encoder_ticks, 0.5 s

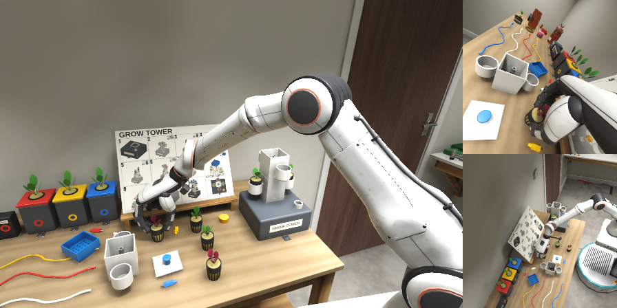R joints -37 42 85 38 39 -89, 557 510 58, 0 0 -100, 18 98 0, 38, tips 22 37 176, 33 96 178, 9 95 178, -14 57 89, -30 57 80. Torso joints 506. Base. Camera -140 394 616, 90 -17 -39, -17 -98 3
1627,2525,3014,2480,2493,1032,38,22,37,176,33,96,178,9,95,178,-14,57,89,-30,57,80,506,0,0,2048

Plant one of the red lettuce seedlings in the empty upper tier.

1667,2452,2986,2371,2611,1062,23,22,42,175,33,93,177,9,93,177,-14,59,82,-30,59,74,506,0,0,2048
